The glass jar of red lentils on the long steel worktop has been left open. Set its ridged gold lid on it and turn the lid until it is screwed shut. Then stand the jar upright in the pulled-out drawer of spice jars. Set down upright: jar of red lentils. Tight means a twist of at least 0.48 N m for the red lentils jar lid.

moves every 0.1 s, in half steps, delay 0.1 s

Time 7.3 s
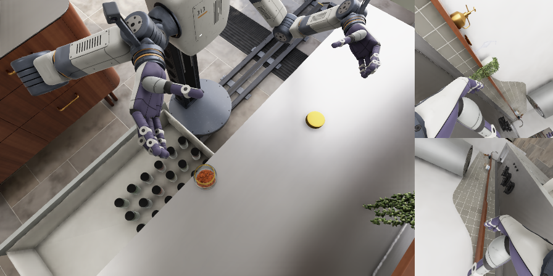C570 R481593287576483437442526423096t515488623i521606624m504606625r487607622l472604602e385626337 L595643359431485430429499570096t515512623i521394624m504394625r487393622l472396602e578712455

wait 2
R504504501503498499500
R512510502505492498500
R521516505510488495500
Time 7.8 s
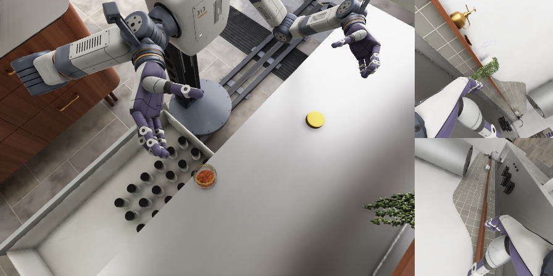C570 R481593287576483438443527423096t515488623i521606624m504606625r487607622l472604602e385627337 L595643359431485430429499570096t515512623i521394624m504394625r487393622l472396602e578712455

R529524508515482493500
R536530513518478490500
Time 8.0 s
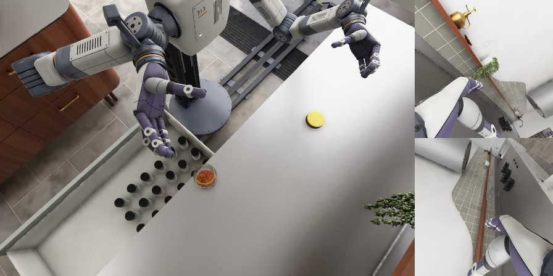C570 R484595288579484441447531421096t515488623i521606624m504606625r487607622l472604602e386627336 L595643359431485430429499570096t515512623i521394624m504394625r487393622l472396602e578712455

R543534517524472487500
R549538523529466485500
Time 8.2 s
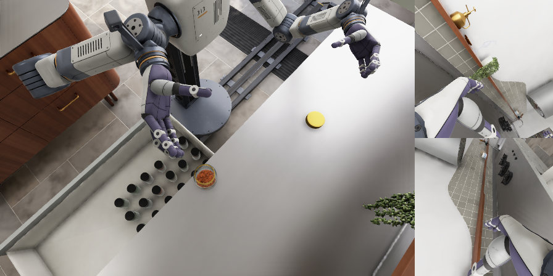C570 R488598289583484446455538419096t515488623i521606624m504606625r487607622l472604602e386629335 L595643359431485430429499570096t515512623i521394624m504394625r487393622l472396602e578712455

R553538531532462481500
R556540541538460477500
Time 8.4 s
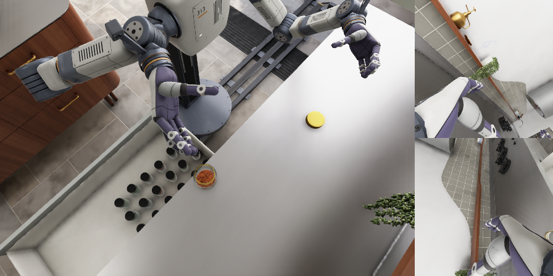C570 R493602292588485454466548419096t515488623i521606624m504606625r487607622l472604602e386632334 L595643359431485430429499570096t515512623i521394624m504394625r487393622l472396602e578712455

R557536550543456475500
R555532560547454470500
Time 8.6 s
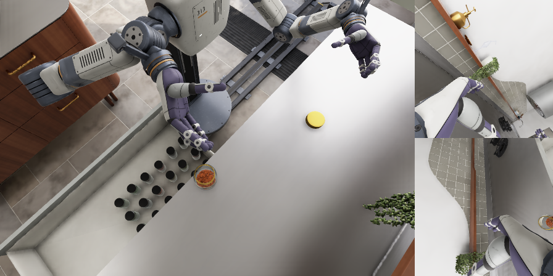C570 R498605296592482464481561423096t515488623i521606624m504606625r487607622l472604602e387634332 L595643359431485430429499570096t515512623i521394624m504394625r487393622l472396602e578712455

R553524567552452465500e507550479
R546514575558450461500
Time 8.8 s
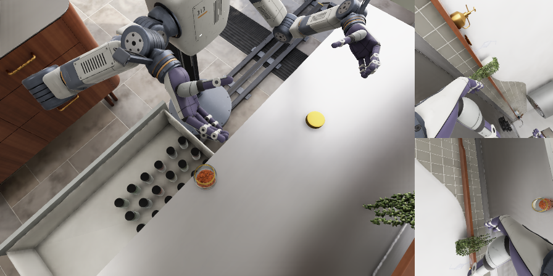C570 R504608303594477475500573432096t515488623i521606624m504606625r487607622l472604602e388638331 L595643359431485430429499570096t515512623i521394624m504394625r487393622l472396602e578712455

R538500579564448457500
R525486579568448452500
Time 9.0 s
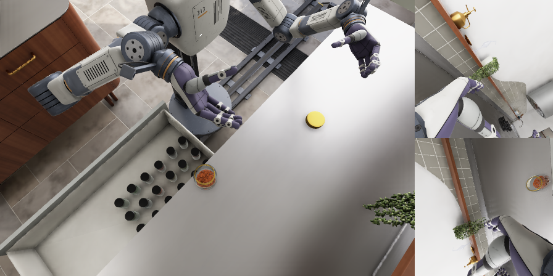C570 R508609310594469485520584450096t515488623i521606624m504606625r487607622l472604602e388643329 L595643359431485430429499570096t515512623i521394624m504394625r487393622l472396602e578712455

R512470576573450449500
R498458567578450447500
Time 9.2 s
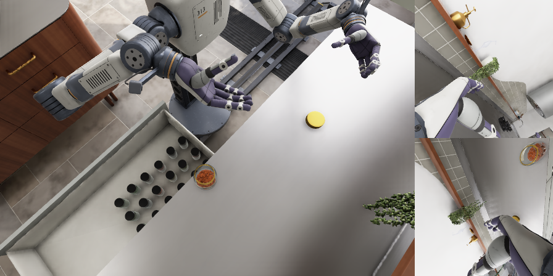C570 R510607318589456492541588475096t515488623i521606624m504606625r487607622l472604602e389649328 L595643359431485430429499570096t515512623i521394624m504394625r487393622l472396602e578712455

R482444553583452444500e503564497 Le500500500
R467436535586454441500e499566502
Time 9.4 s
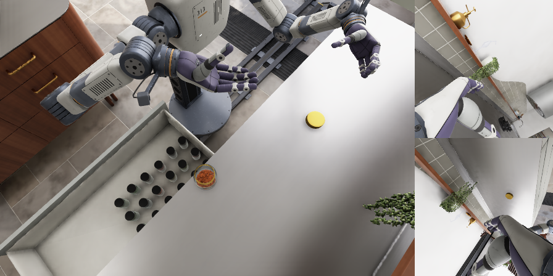C570 R510602325582443492558582505096t515488623i521606624m504606625r487607622l472604602e389655327 L595643359431485430429499570096t515512623i521394624m504394625r487393622l472396602e578712455

R449430514591458441500e497564508
R433430491596460438500e499570510
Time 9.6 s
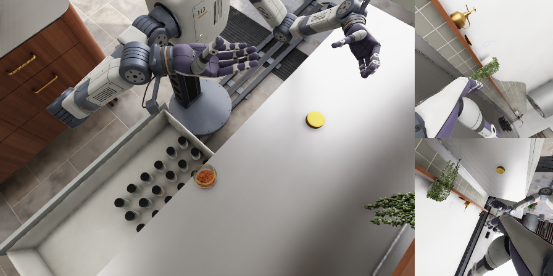C570 R506595327571431485569563536096t515488623i521606624m504606625r487607622l472604602e389661328 L595643359431485430429499570096t515512623i521394624m504394625r487393622l472396602e578712455

R421436466598462439500e497572514
R413450440600466439500
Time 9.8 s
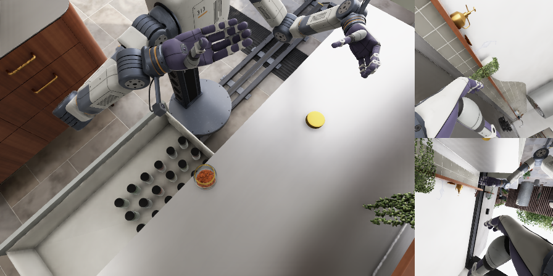C570 R499588325559425470572532561096t515488623i521606624m504606625r487607622l472604602e389667329 L595643359431485430429499570096t515512623i521394624m504394625r487393622l472396602e578712455

R406466418603468441500
R400488404605470441500
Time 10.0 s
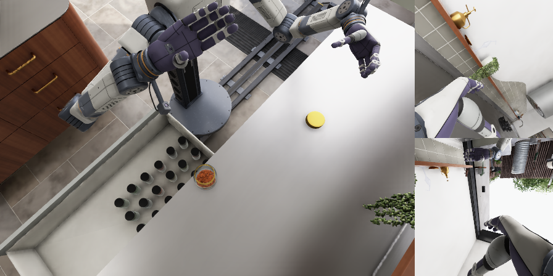C570 R490583318549428451567495574096t515488623i521606624m504606625r487607622l472604602e389674331 L595643359431485430429499570096t515512623i521394624m504394625r487393622l472396602e578712455

R400512393607474442500e493568533
R404538388606476444500
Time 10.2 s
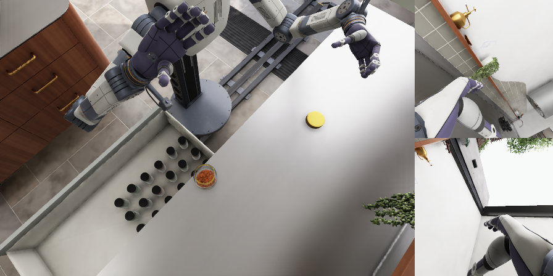C570 R480583308542440432555457572096t515488623i521606624m504606625r487607622l472604602e388680334 L595643359431485430429499570096t515512623i521394624m504394625r487393622l472396602e578712455

R409566385607478448500
R417588393602480451500
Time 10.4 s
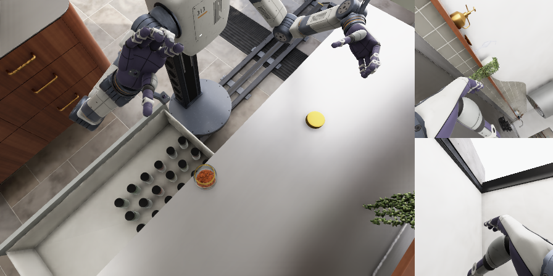C570 R470588296539460417539425554096t515488623i521606624m504606625r487607622l472604602e387686338 L595643359431485430429499570096t515512623i521394624m504394625r487393622l472396602e578712455

R425606406601484455500e492554546
R434620422600484457500
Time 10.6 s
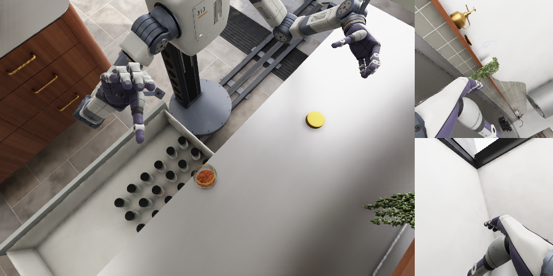C570 R462598286540484410522406527096t515488623i521606624m504606625r487607622l472604602e386691343 L595643359431485430429499570096t515512623i521394624m504394625r487393622l472396602e578712455

R445632438599484460500
R453636458594484463500
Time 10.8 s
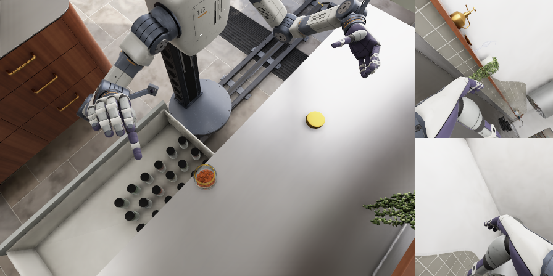C570 R456611279545508411507400495096t515488623i521606624m504606625r487607622l472604602e385696348 L595643359431485430429499570096t515512623i521394624m504394625r487393622l472396602e578712455

R462634476588486465500
R468626493581486467500
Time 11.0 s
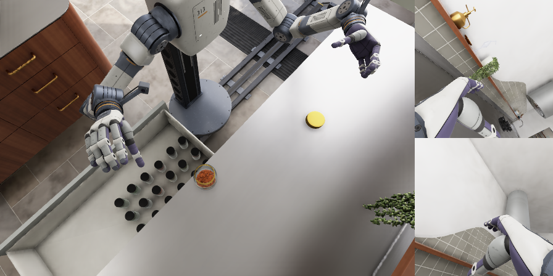C570 R452625275552528419496406465096t515488623i521606624m504606625r487607622l472604602e384700353 L595643359431485430429499570096t515512623i521394624m504394625r487393622l472396602e578712455

R473618505577484468500e489524551
R476604515571484467500e484518552
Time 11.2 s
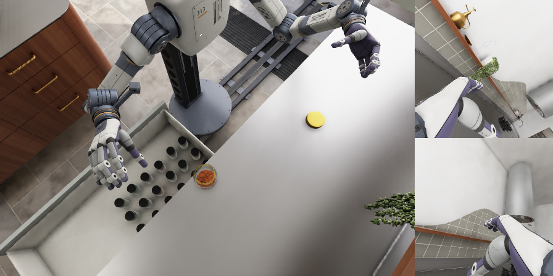C570 R450638275559542431489420441096t515488623i521606624m504606625r487607622l472604602e384703358 L595643359431485430429499570096t515512623i521394624m504394625r487393622l472396602e578712455

R479588522564486469500e484512547
R481574525559488470500e487510542
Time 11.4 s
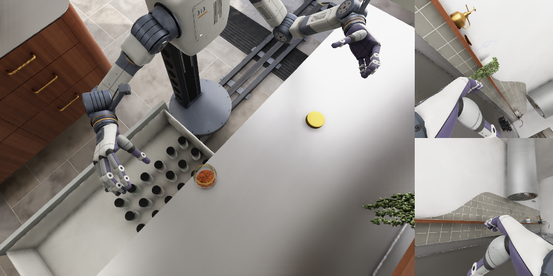C570 R448648277568549446484437424096t515488623i521606624m504606625r487607622l472604602e382704362 L595643359431485430429499570096t515512623i521394624m504394625r487393622l472396602e578712455

R484562528553488470500e488506540
R484552528548490472500e489506538
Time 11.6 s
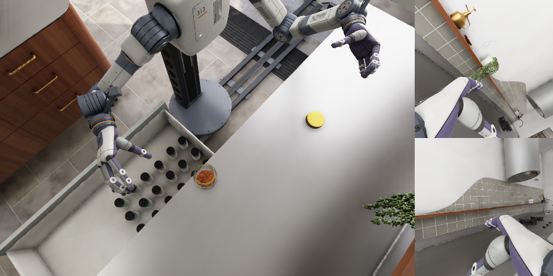C570 R446655281575551458482455413096t515488623i521606624m504606625r487607622l472604602e381705367 L595643359431485430429499570096t515512623i521394624m504394625r487393622l472396602e578712455

R486542529543492475500e490504535
R486534527538492477500e492502529
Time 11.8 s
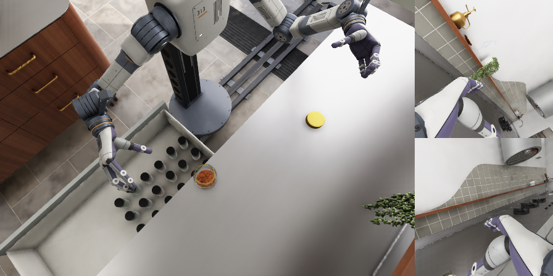C570 R445660284581549468481471406096t515488623i521606624m504606625r487607622l472604602e380706370 L595643359431485430429499570096t515512623i521394624m504394625r487393622l472396602e578712455

R489528526532494481500e493502527
R490520522524494485500e492502523
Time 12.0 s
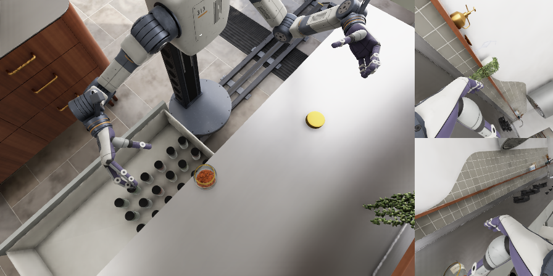C570 R444663287586546476482484403096t515488623i521606624m504606625r487607622l472604602e380706373 L595643359431485430429499570096t515512623i521394624m504394625r487393622l472396602e578712455

R492514518521496488500e493500519
R493512514517496489500e495500513
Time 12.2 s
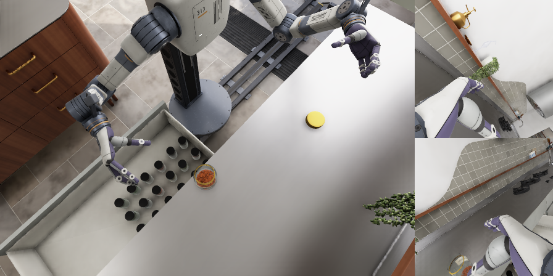C570 R443664289588543481483492402096t515488623i521606624m504606625r487607622l472604602e379706375 L595643359431485430429499570096t515512623i521394624m504394625r487393622l472396602e578712455

R495508509511498493500
R498504506
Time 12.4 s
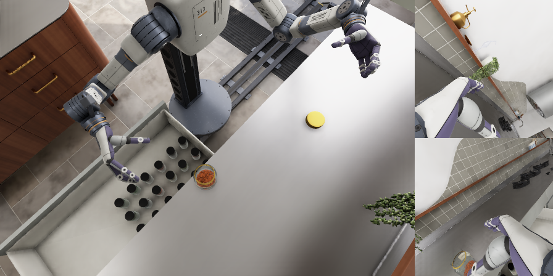C570 R443665291590541485484499401096t515488623i521606624m504606625r487607622l472604602e379706376 L595643359431485430429499570096t515512623i521394624m504394625r487393622l472396602e578712455

R499500502503500499500
hold
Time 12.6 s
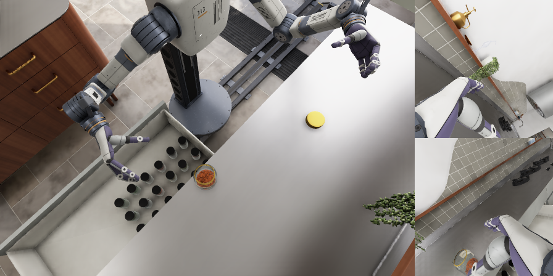C570 R443666291590541485484500401096t515488623i521606624m504606625r487607622l472604602e379706376 L595643359431485430429499570096t515512623i521394624m504394625r487393622l472396602e578712455

R500500500500500500500
hold
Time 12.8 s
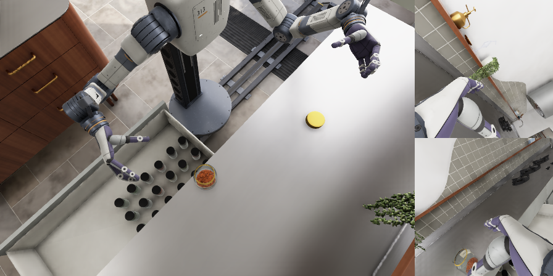C570 R443665291590541485484500401096t515488623i521606624m504606625r487607622l472604602e379706376 L595643359431485430429499570096t515512623i521394624m504394625r487393622l472396602e578712455

Lt500497501i500503501m500503500r500504500l500502501
R503504499 L501504498505498498500t500496501i500505501m500505500r500505500l500503502
R503506499 L499508497510496495500t500495501m500505500r500505500
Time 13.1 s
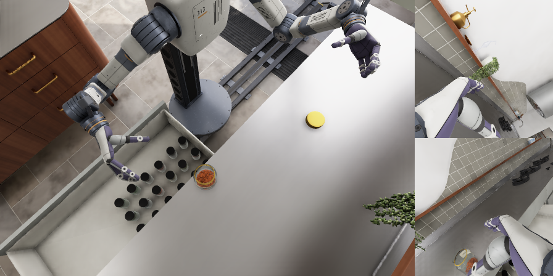C570 R443666291590541485484500401096t515488623i521606624m504606625r487607622l472604602e379706376 L595643358431486429429499570096t515510624i521397625m504396625r488397622l472397603e578712455

R504512499 L498516495522492491500t500496501i500503501m500502500r500503500l500503501
R509516499 L496524492534490487500t500487502i500507501m500504500l500502501
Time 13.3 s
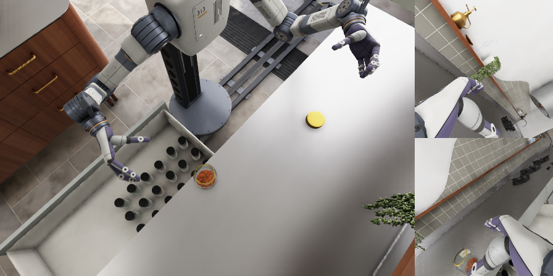C570 R443667291590541485484500401096t515488623i521606624m504606625r487607622l472604602e379707376 L595645358432492427427497568093t515507624i521399625m504399625r488399622l472399604e580711456

R513526498 L496534486547484480500t500499500i500501500m500501500
R516532497 L495544483555482477500m500501500
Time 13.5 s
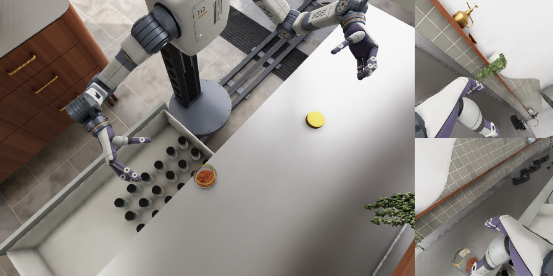C570 R444669291590541485484500401096t515488623i521606624m504606625r487607622l472604602e379708377 L594648357435506424424491564083t515500626i521404626m504401625r488399622l472400604e583707458

R518540496 L496548482560480474500
R522546497 L495548479562478473500
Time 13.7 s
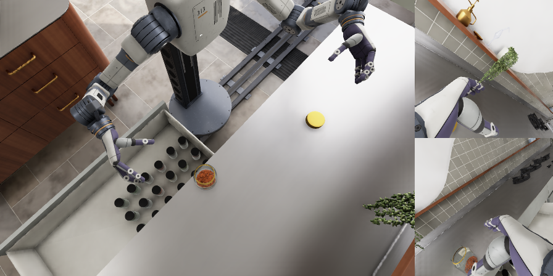C570 R446672290590541485484500401096t515488623i521606624m504606625r487607622l472604602e380709379 L594654355442526423419486557089t515505625i521401626m504400625r488399622l472400605e588702458

R527554497 L495548477563478471500
R529558495 L493548477565478472500t500501500
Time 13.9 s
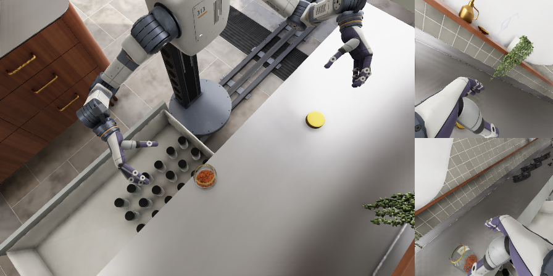C570 R448677290590541485484500401096t515488623i521606624m504606625r487607622l472604602e382711381 L594659353451547427413483547090t515506624i521400626m504400625r488399622l472400605e591695456

R532560494 L493550477564478474500
R534558495 L492552474562478473500
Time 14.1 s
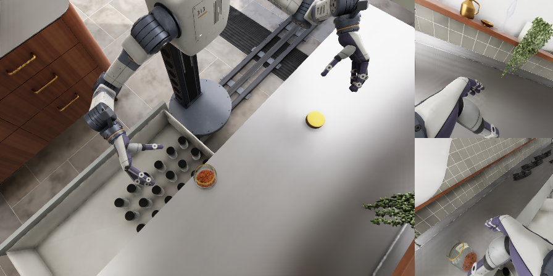C570 R451683290590541485484500401096t515488623i521606624m504606625r487607622l472604602e384713382 L594664351461566436409482537091t515506624i521400626m504400625r488399622l472400605e593688450

R534556495 L491560471562480473500
R532550494 L493566470562480473500
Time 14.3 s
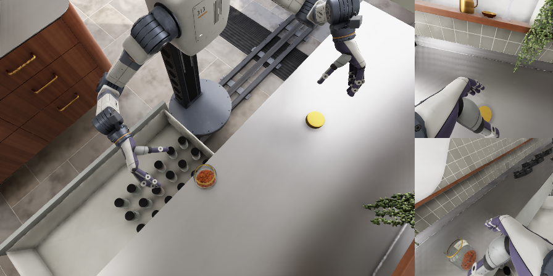C570 R455689289590541485484500401096t515488623i521606624m504606625r487607622l472604602e386716384 L594671349472581449405484527091t515506624i521400626m504400625r488399622l472400605e593682444

R532542494 L492578468562480473500
R529534495 L491592465562478473500e472448422
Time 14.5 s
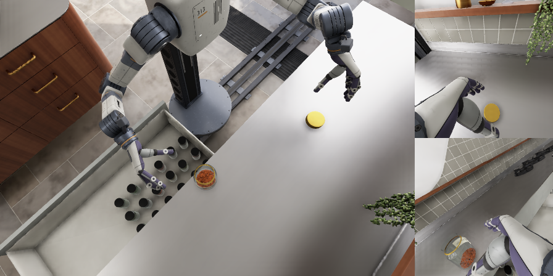C570 R458693289590541485484500401096t515488623i521606624m504606625r487607622l472604602e388717384 L594678347482592465402488517091t515506624i521400626m504400625r488399622l472400605e591677436

R525528496 L490596467557480477500e474442434
R518522496 L495592471547484480500e476444443
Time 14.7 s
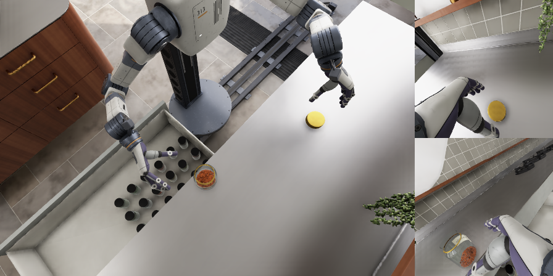C570 R460696288590541485484500401096t515488623i521606624m504606625r487607622l472604602e389718385 L593688344492598483401494508091t515506624i521400626m504400625r488399622l472400605e589671429

R511516498 L496572480532490486500e477464456
R509510499 L498548487520494490500e480482467
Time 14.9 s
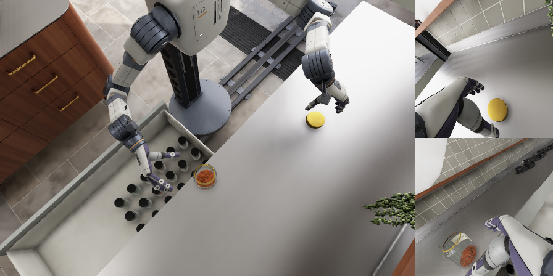C570 R462698288590541485484500401096t515488623i521606624m504606625r487607622l472604602e390719384 L593696342498600495400498504091t515506624i521400626m504400625r488399622l472400605e586667425

L500524494510496495500e489488483
Le494496492
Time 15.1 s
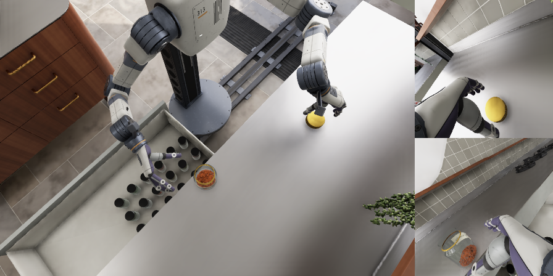C570 R462698288590541485484500401096t515488623i521606624m504606625r487607622l472604602e390719384 L593699342500600500400500502091t515506624i521400626m504400625r488399622l472400605e585666422

L500502500
hold
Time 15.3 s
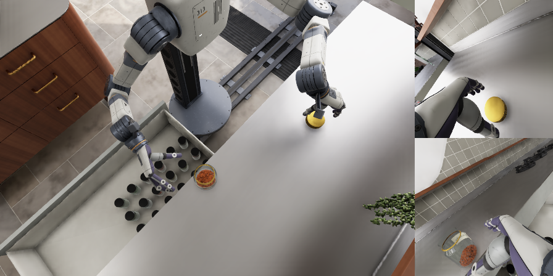C570 R462698288590541485484500401096t515488623i521606624m504606625r487607622l472604602e390719385 L593699342500600500400500502091t515506624i521400626m504400625r488399622l472400605e585666422

hold
R509502499 L500504500
R522504499 L501512498e503494503
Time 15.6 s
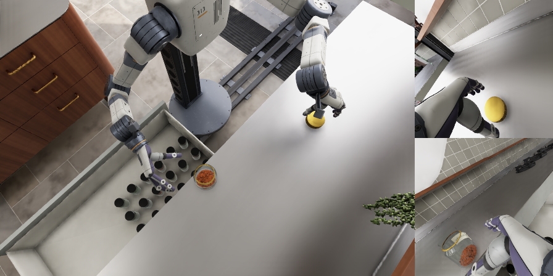C570 R462698288590541485484500401096t515488623i521606624m504606625r487607622l472604602e390720384 L593699342500600500400500502091t515506624i521400626m504400625r488399622l472400605e585666422

R546508497 L503524499e505490504
R563510495 L505532498e503498503
